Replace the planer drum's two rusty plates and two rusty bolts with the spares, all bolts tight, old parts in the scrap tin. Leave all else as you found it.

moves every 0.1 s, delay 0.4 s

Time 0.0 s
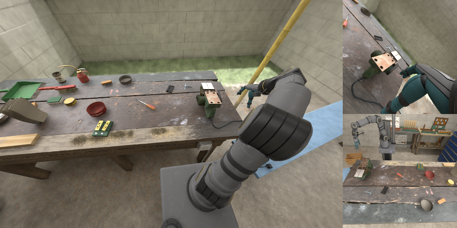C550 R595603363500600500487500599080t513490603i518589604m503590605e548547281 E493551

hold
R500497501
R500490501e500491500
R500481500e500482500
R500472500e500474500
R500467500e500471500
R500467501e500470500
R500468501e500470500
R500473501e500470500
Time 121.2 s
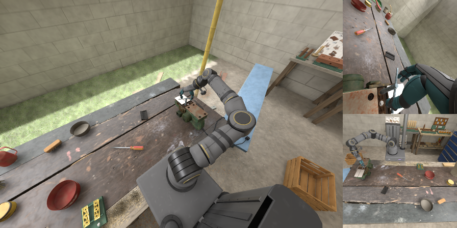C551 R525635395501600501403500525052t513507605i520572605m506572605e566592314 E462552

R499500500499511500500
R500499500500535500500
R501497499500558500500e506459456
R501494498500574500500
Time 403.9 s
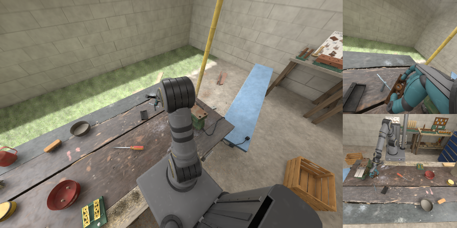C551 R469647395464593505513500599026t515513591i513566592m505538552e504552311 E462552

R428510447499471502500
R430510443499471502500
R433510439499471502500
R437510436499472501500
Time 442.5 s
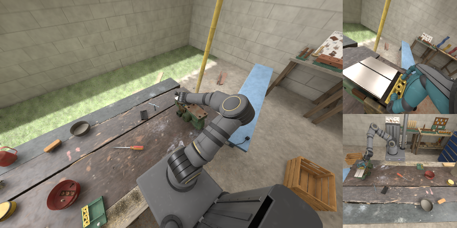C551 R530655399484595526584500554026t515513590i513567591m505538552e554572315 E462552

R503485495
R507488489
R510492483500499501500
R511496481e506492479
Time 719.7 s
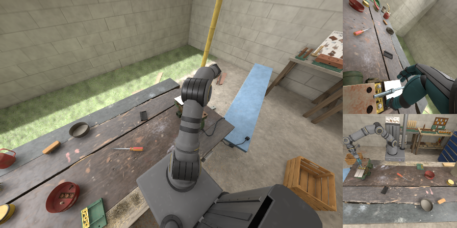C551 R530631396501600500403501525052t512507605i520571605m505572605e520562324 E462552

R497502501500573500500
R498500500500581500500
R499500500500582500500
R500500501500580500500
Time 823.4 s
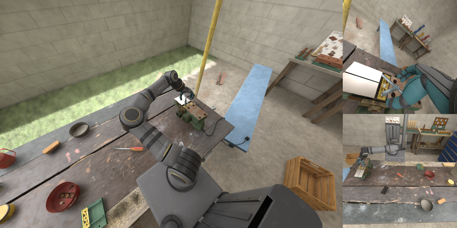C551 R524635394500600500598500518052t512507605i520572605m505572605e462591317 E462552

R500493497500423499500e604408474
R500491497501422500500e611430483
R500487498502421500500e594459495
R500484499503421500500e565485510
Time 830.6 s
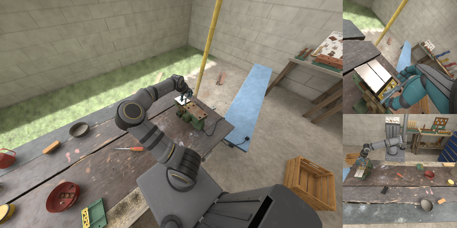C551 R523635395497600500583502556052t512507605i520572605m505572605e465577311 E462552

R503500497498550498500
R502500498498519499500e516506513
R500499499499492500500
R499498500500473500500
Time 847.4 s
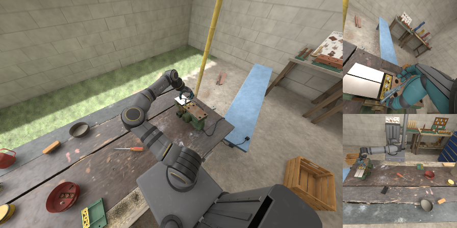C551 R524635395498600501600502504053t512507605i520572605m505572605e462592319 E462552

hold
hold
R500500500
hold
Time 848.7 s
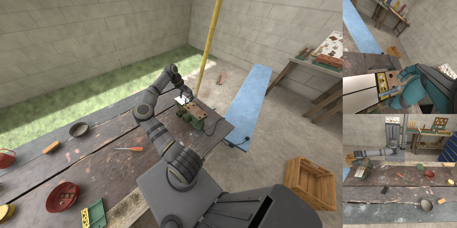C551 R524635395498600500597502475053t512507605i520572605m505572605e468597327 E462552

R501495496501418498500
R500498496501419499500e608417480
R500497497502417499500e601447495
R500494499503416499500
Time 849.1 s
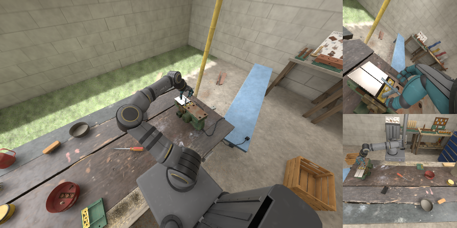C551 R523632395498600499581502559053t512507605i520572605m505572605e463580312 E462552

R500492500504414500500
R501493501504413501500
R502496500502413502500e529531556
R503499499500415502500e527540559
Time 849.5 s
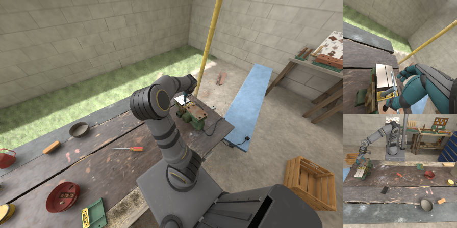C551 R523632393499600496510504599053t512507605i520572605m505572605e490553306 E462552

R503504497499434503500
R503510497499458502500
R502515497499480502500
R501518498499494501500
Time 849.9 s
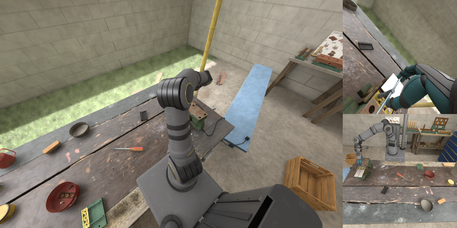C551 R523630394502600500429502570053t512507605i520572605m505572605e504555316 E462552

R499515500499518501500
R498510501500544500500
R498504502500566500500e477468460
R498500501500578500500e474465450
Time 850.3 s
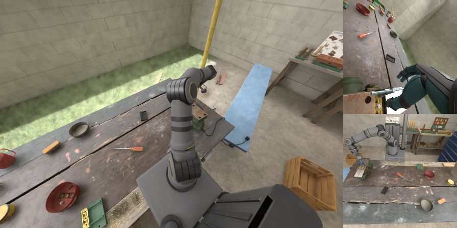C551 R524632393501600501402500521053t512507605i520572605m505572605e509564327 E462552

R499500500500583501500
R499500500500586501500e470477450
R500501500500585500500
R500501501501582500500e427518480
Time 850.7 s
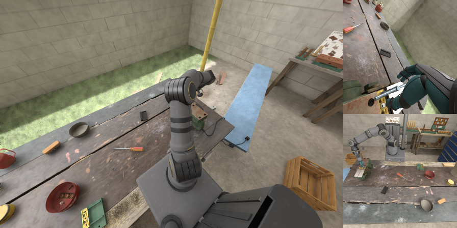C551 R523636394501600500413500550053t512507605i520572605m505572605e506560323 E462552

R500498504502580499500
R500495506503578498500
R499492507503579497500
R500493505502581497500
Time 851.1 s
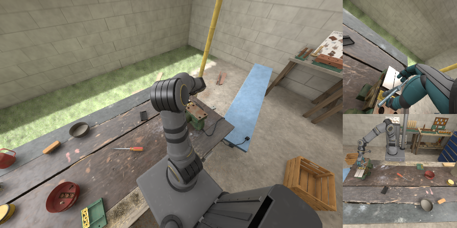C551 R523637393500600497482502598053t512507605i520572605m505572605e497553309 E462552

R501497503501584497500
R502500501500586497500e499575546
R503501500500587497500
R504502499499587497500
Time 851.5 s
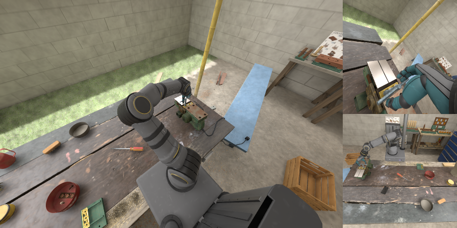C551 R524637394497600498560503580053t512507605i520572605m505572605e469570309 E462552

R504501498498576498500
R503500497498553498500
R502499498498517499500e514506512
R499498499499477500500
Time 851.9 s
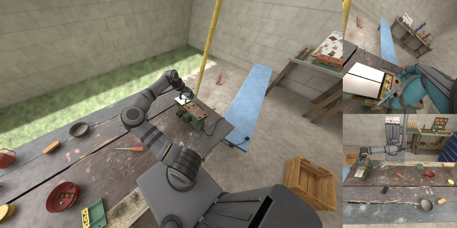C551 R524636395498600501600502506053t512507605i520572605m505572605e463594321 E462552

R498496500500446500500
R497493500500427500500e454479449
R497490499500418499500e462465444
R498488498500415498500e479446445
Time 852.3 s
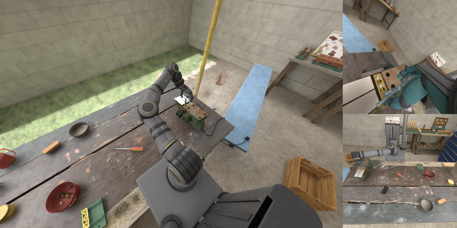C551 R524636395500600501584500445053t512507605i520572605m505572605e475599333 E462552

R499488498500414498500e503425450
R500490497501416498500
R500493496501417498500
R501497496501418498500
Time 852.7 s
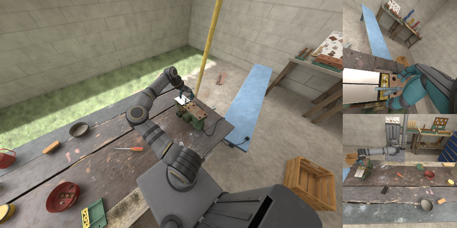C551 R524635395498600501600502504053t512507605i520572605m505572605e464594321 E462552

R500498496501418499500e609427486
R500496498502417499500e593459502
R500492500503415500500e566488520
R500491501504414501500e544509538
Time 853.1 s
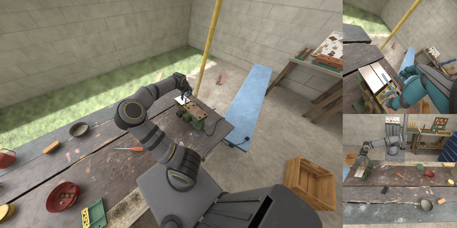C551 R523631395498600499560502580053t512507605i520572605m505572605e469569308 E462552

R501494500503413502500e532524551
R502497499502413502500e529534557
R503501498500421503500
R503506498499443503500
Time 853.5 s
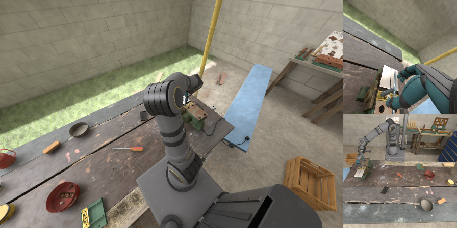C551 R523632393501600497479503598053t512507605i520572605m505572605e497552307 E462552

R502511498
R501516498
R501517499
R500513499
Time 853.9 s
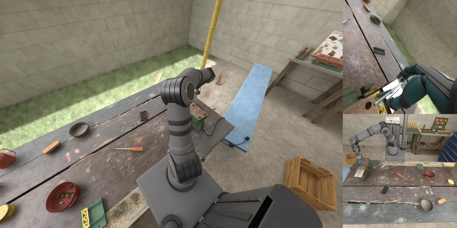C551 R523630394502600501411502545053t512507605i520572605m505572605e506559322 E462552

hold
R500503500
hold
hold
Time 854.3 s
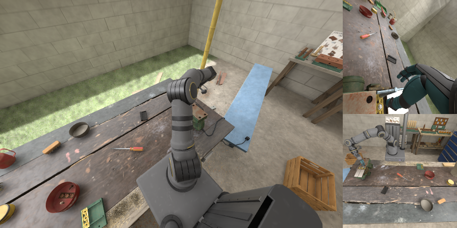C551 R523634393500600500402500519053t512507605i520572605m505572605e509565328 E462552

hold
R499500501500525499500
R498499501500550499500e482473470
R497499501501571500500
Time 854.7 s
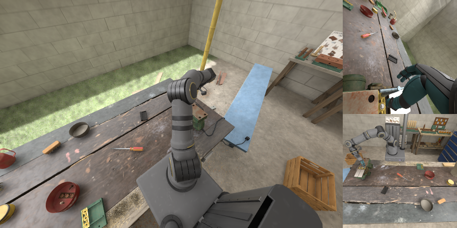C551 R524636393500600500402500519053t512507605i520572605m505572605e509565329 E462552

R497499500501580500500
R499500501501584501500e474470446
R500501501500585501500
R500501501500584501500e449498467
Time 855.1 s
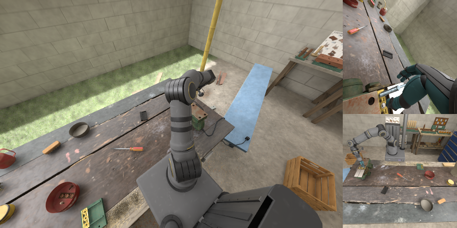C551 R523636393501600500410501544053t512507605i520572605m505572605e507563326 E462552

R500501502501582500500
R500498504502580499500
R500494506503578497500
R499492506503579497500
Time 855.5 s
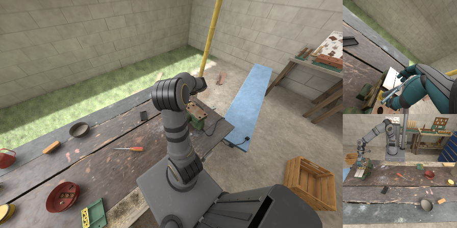C551 R523637394500600498475502597053t512507605i520572605m505572605e500553311 E462552

R500494505502582497500
R501497503501585497500e474593538
R502500501500586497500
R503501499499587497500
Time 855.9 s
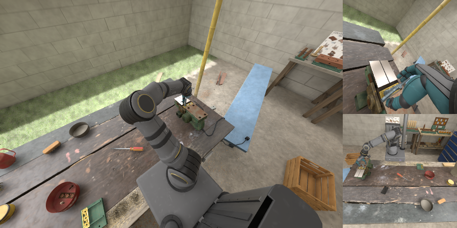C551 R524637394498600498555503583053t512507605i520572605m505572605e475564308 E462552

R504502498498587498500
R504501497498572498500e549517548
R503500497498547498500e537511534
R501499498499508499500
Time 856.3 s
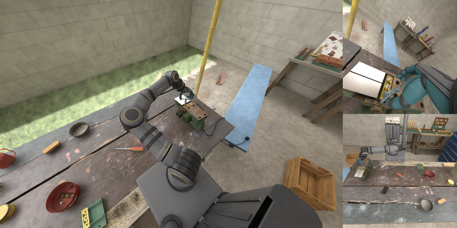C551 R524636395498600501599502513053t512507605i520572605m505572605e462591318 E462552

R499498500499470500500
R498496501499440501500e459488460
R497493500499424500500e456476448
R497490499500417499500e465461444
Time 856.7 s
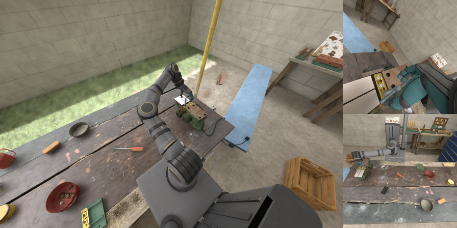C551 R524636395500600501584500445053t512507605i520572605m505572605e474599332 E462552

R498488498500415498500e483441445
R499489497501415498500e509420451
R500490496501416498500e541403458
R501494496501417498500
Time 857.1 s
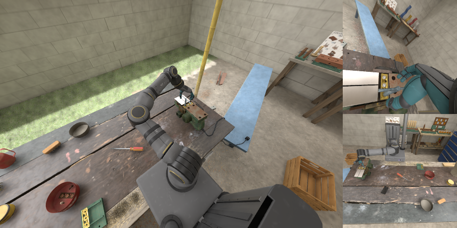C551 R524635395498600500600502498053t512507605i520572605m505572605e466596325 E462552

R501498496501418498500
R500498497501418499500e607433489
R499495498502417499500
R499491500504415500500e561493524
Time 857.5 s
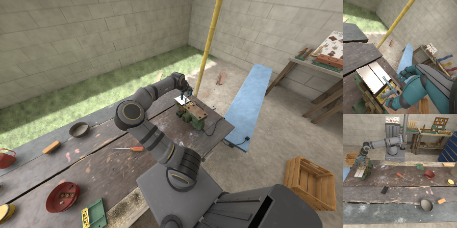C551 R523631395498600499565502576053t512507605i520572605m505572605e465576310 E462552

R500492500504414501500e540512541
R502494500503413502500e530527553
R503498499501413502500
R503502498500424503500
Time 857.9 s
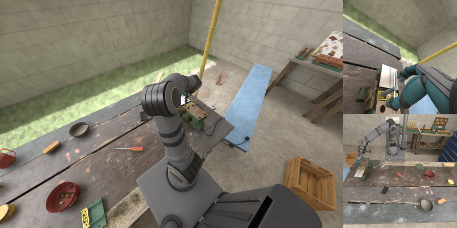C551 R523632393501600496486504599053t512507605i520572605m505572605e493552306 E462552

R503507498499448503500
R502512498
R501516499
R500516499499508500500
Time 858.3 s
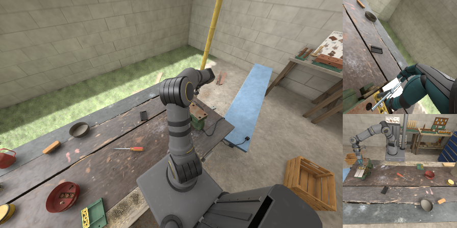C551 R523630394503600501414502551053t512507605i520572605m505572605e504557319 E462552

R499512500500533500500
R498506501500558500500e479472466
R497502501500574500500e474466453
R498500501500582500500
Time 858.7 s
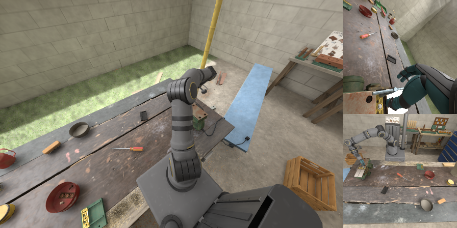C551 R524634393500600500402500519053t512507605i520572605m505572605e509564328 E462552

R499500501500585501500
R500501500500585500500e463485457
R500502501501583500500
R500500502501581499500
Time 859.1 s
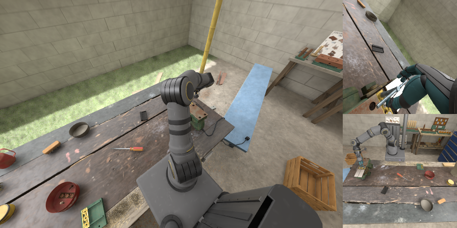C551 R523636394501600500426501568053t512507605i520572605m505572605e505559321 E462552

R500496505503579498500e394569502
R500493506503579497500e398595512
R499492506503580497500e421606521
R500495504502583497500e455601532
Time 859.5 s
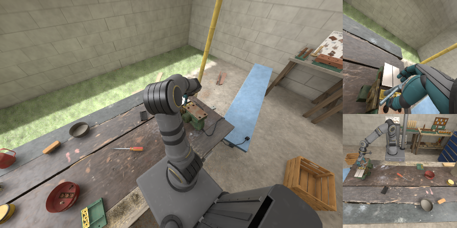C551 R523638393499600497505503600053t512507605i520572605m505572605e495553308 E462552

R501498502501585497500e487583542
R503501501500587497500
R504502499499587497500
R504502498499583498500e551525557
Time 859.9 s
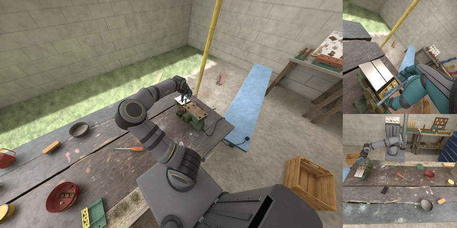C551 R524636395497600499576503564053t512507605i520572605m505572605e466575310 E462552

R503501497498562498500
R502500497498538499500
R501499498
hold
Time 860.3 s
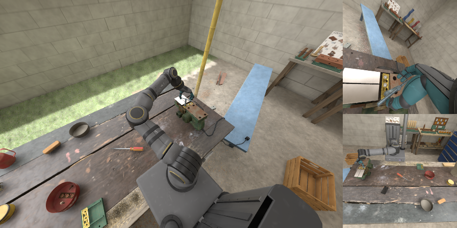C551 R524636395498600501598502481053t512507605i520572605m505572605e465596323 E462552

hold
R500500500500500500500
R500500500500496500500
R499499501500475500500
